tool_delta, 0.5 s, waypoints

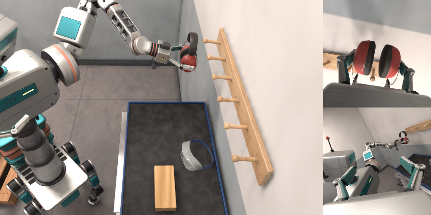R -435 572 513, 35 8 93, 89 30 -36, 144. L 176 791 1037, 96 27 1, 0 -2 100, 125. Camera 1133, 3 74 67, 100 -4 0

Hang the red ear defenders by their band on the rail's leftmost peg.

R500499500500500500501 L486502544498501497490
